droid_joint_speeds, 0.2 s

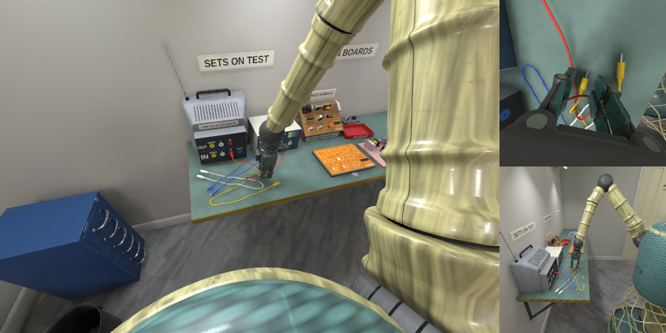R joints 145 14 2 126 -57 -16 151, 625 -277 40, 16 -3 -99, -96 25 -16, 34. Torso joints 543. Camera 127 -27 614, 67 -24 -70, -34 -94 0

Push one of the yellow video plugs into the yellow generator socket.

[-0.08, -0.21, -0.12, 0.00, 0.21, 0.21, -0.18, 0.78, -0.002]
